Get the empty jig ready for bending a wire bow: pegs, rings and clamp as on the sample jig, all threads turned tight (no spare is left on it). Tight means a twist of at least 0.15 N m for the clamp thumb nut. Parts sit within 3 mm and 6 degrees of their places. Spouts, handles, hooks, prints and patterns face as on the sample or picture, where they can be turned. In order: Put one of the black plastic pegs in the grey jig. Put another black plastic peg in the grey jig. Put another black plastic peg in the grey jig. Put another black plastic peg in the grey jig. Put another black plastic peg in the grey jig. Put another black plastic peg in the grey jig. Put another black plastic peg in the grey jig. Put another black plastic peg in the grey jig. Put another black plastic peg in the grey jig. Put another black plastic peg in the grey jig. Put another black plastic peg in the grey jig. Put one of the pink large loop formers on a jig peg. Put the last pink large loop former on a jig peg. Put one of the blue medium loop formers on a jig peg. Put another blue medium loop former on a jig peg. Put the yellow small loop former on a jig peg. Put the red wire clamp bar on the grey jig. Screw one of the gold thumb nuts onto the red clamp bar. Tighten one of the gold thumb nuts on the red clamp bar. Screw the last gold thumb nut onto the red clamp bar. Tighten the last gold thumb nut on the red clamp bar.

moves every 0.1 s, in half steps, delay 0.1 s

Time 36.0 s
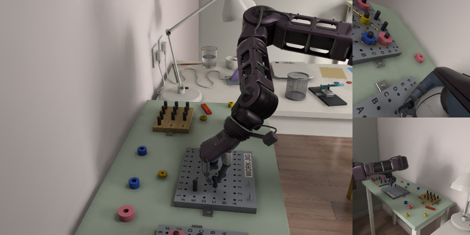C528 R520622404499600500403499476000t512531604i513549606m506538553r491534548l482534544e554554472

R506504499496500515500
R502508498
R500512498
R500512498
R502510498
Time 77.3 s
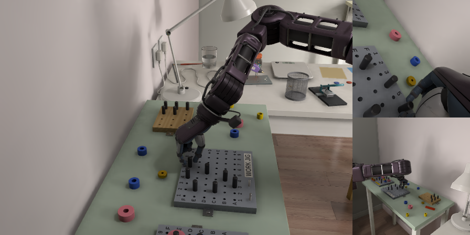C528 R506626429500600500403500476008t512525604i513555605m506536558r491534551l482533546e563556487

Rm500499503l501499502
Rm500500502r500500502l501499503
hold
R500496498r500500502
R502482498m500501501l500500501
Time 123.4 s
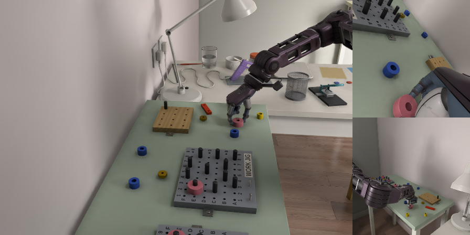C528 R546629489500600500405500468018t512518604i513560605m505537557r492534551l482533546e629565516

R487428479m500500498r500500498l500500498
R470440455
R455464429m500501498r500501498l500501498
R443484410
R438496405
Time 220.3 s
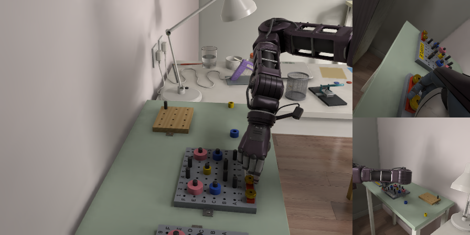C528 R544625411500600500460500408024t513514604i515564605m505536562r492534555l482533551e570566495

R473500507i498504500
R478500515i498501500
R487500522i498499500
R495500525i499497500
R507500525i499496500
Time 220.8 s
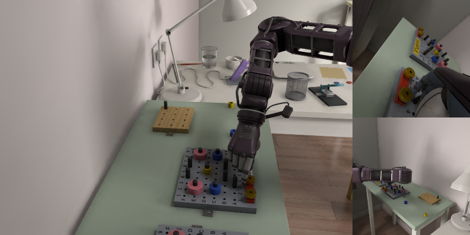C528 R540625415500600500460500408027t513513604i511570605m505536562r492534555l482533551e572565496

R517500522i500495500
R526500513i501494500
R531500502
R531500488i502495500e502498502
R525500477
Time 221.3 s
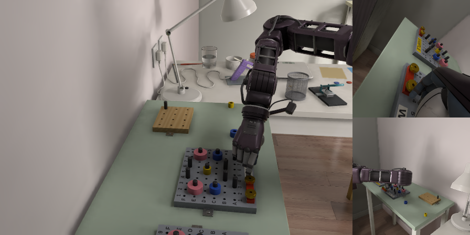C528 R545625418500600500460500409024t513513604i512563605m505536562r492534555l482533551e576565500

R514500468i501500500
R506502467
R494500468i500504501
R483500474i500505501
R476500485i499505501
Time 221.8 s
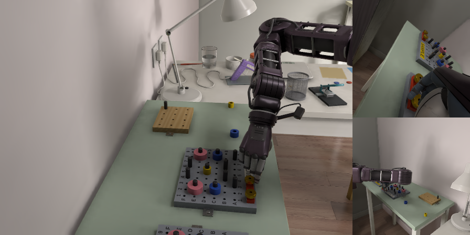C528 R546625411500600500460500408023t513513604i514562605m505536562r492534555l482533551e570566495

R471500497i499506500
R478500503i498506500
Ri498506500
Ri496505500
R496500500
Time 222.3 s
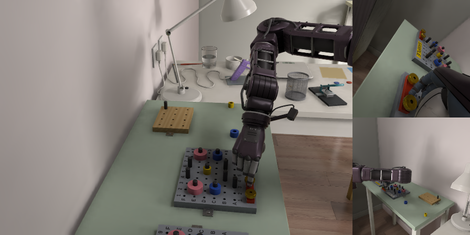C528 R542625411500600500460500408026t513514604i513569606m505536562r492534555l482533551e569566494

Ri500498499
R499498492t500505501i501492500
R494500485i501495500
R494500483500482500500t500504500i501495500
R497500488500452500500t500503499i501496499
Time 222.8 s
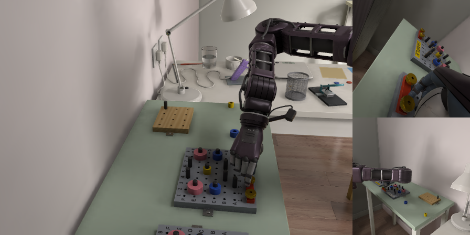C528 R541625409500600500464500407020t513518605i513564606m505536562r492534555l482533551e567565492

R497500494500428500500t500512497i501487497m500500499r500500499l500500498
R498498496500418500500t500505499i500495499m501500500r500500499l500500499
R500498498500414500500t501514497i501487497m501500498r500500498l501501498
R502498498500414500500t499495501i499503501m500500501r500500501l501500501
R504498498498432500500t498493501
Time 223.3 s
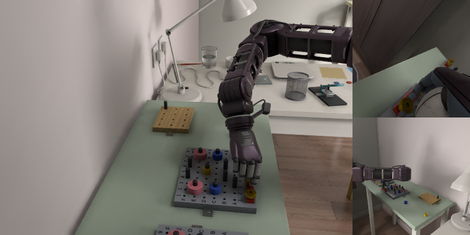C528 R540625409500600500530500404009t514525603i513557604m506536561r492534554l482533549e562567486

R504498498498464500500t498491501i500503501l500500501
Rt499496501
Rt500499500
Rt500501500i500499500
Ri500499500
Rt500501500
R501500496t500505500i500495500
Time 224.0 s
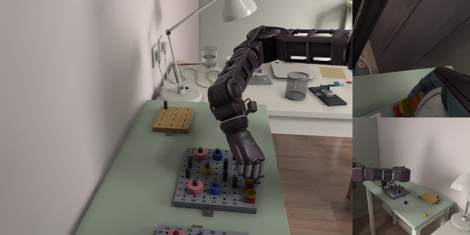C528 R540625408500600499544500410017t512518604i513560605m505536562r492534556l482533550e560569484

hold
Rt500505500i500495500
R500500500502500500500t500504500i500495500
Rt501500500i500498500
Rt502517495i503482494m500500499r500500499l500500499
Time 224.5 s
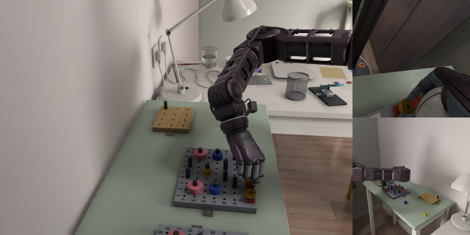C528 R540625408500600500544500410010t512523605i513556606m505536562r492534556l482533550e560569483

R502500498t504532485i507466482m500500497r500500497l500500498
Rt506541475i509458471
R502500498500502500500m500500497l501500498
R502498498500516500500t506541474i510459471m500500497r500500498l501501498
R502498498500530500500t506540475r500500498
R501498496500540502500m500500497r500500498l500500498e515482522
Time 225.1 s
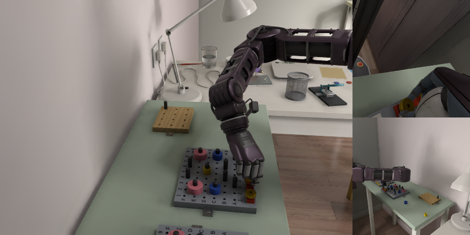C528 R540626409500600500535500406006t511527604i513555605m505536558r492534552l482534547e561568485

R501498496500544502500
R500498496500544500500m500500497r500500498l500500498
R500498496500542500500
R498498496500542500500
R498498496500544502500t515539475i509458472m500501499r500501498l500501498
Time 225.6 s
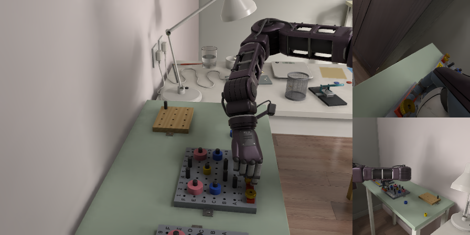C528 R541626408500600500499500400005t505528603i514554604m505536554r492534549l482534544e564564489

R496498499500544502500
R496498499500542502500
R496498499500534500500
R496498498500524500500t518539475i508459473m500501499r500501499e502498504
R500498498500516500500
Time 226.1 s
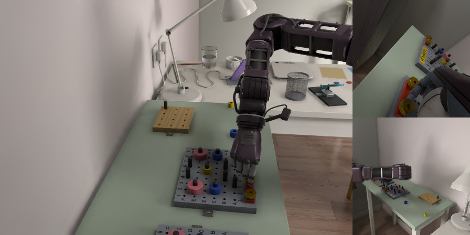C528 R540626408500600500469500405005t505528603i514554604m505538553r492535548l482535543e566562491

R500498498500514502500
R500498498500516502500t519539474i509459473r499501500
R500498498500516500500
R500498498500516500500
R500498498500514500500
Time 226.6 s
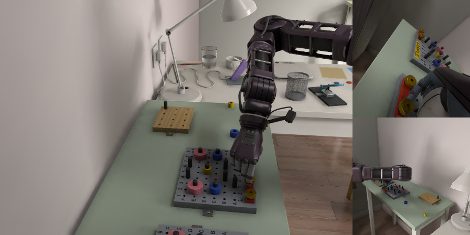C528 R540626408500600499458500409005t505528603i514554604m505538553r491536547l482535543e567564492

R500498498502514500500
R500498498502514502500t520539474i509460474
R500498498500516502500
R502498498500516500500
R502498498500516500500
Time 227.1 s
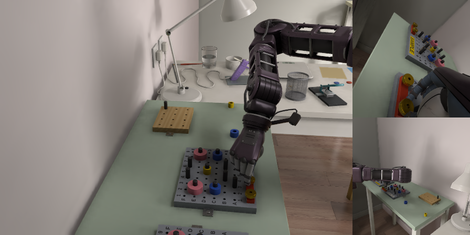C528 R540626408500600500447499415005t505528603i514554604m505538553r491536547l482535543e567566492

R500498498502516500500
R502500498500498500500
hold
hold
hold
